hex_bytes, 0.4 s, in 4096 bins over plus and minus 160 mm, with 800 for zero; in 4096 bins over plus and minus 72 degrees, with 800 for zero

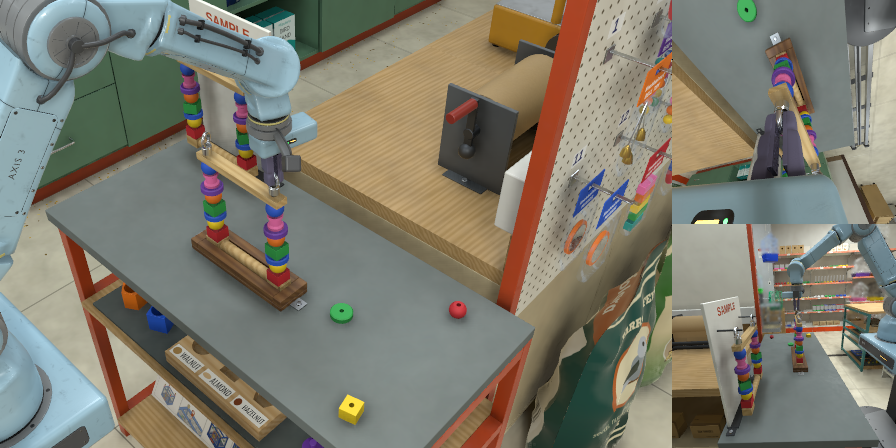R -91 696 932, 1 100 0, -80 0 -60, 5. Camera 963, 1 65 76, 100 -2 0

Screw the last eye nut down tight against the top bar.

7D97F38018037F8CFDFFF
